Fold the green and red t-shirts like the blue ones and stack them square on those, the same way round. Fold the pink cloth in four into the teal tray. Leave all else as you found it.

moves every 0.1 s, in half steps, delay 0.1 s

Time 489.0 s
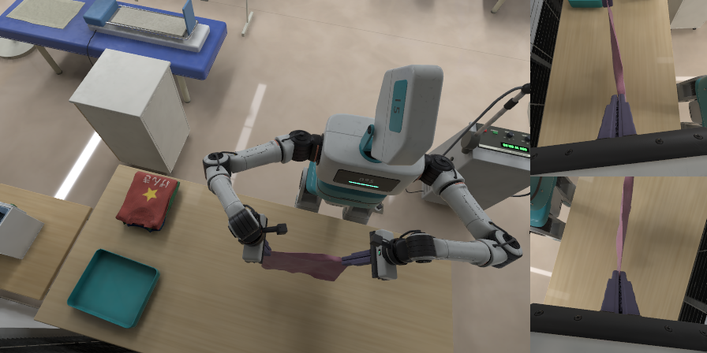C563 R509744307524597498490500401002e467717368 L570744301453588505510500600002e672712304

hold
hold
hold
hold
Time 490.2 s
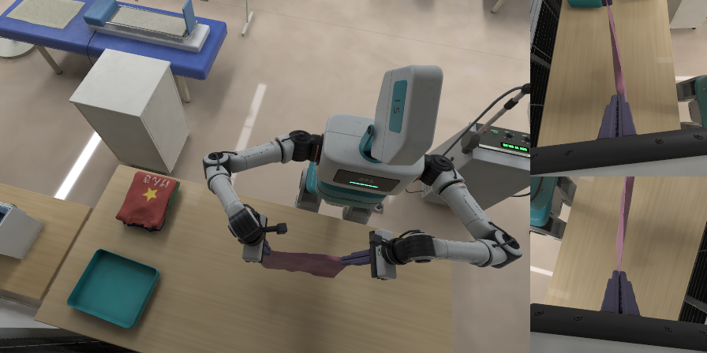C563 R509744307524597498490500401002e467717368 L570744301453588505510500600002e672711304

hold
hold
hold
hold
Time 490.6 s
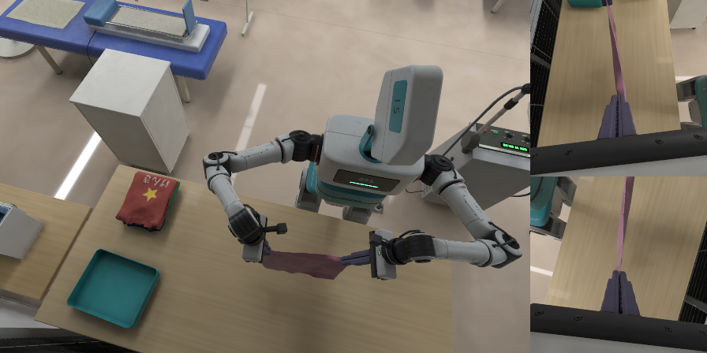C563 R509744307524597498490500401002e467717368 L570744301453588505510500600002e672711304

hold
hold
hold
hold
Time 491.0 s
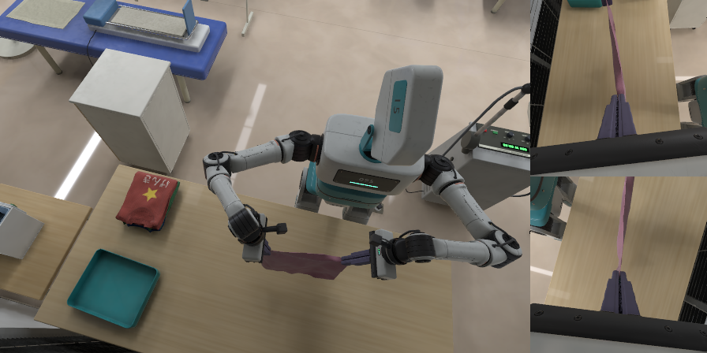C563 R509744307524597498490500401002e467717368 L570744301453588505510500600002e672711304

hold
hold
hold
hold
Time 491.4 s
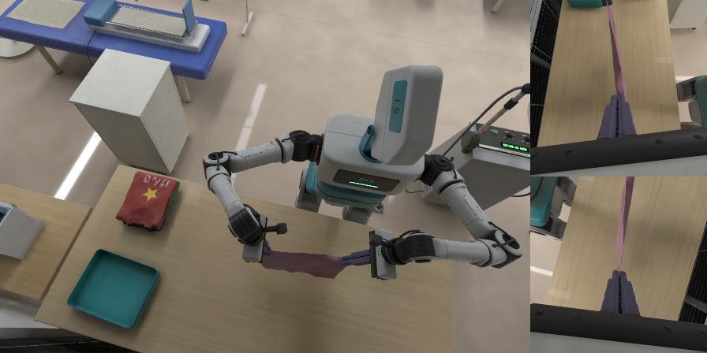C563 R509744307524597498490500401002e467717368 L570744301453588505510500600002e672711304

hold
R501504515e494496517 L502504516
R502508533e486494535 L504510534
R505514549e482502547 L507514550
R504518557500498500500 L508518557e513496505
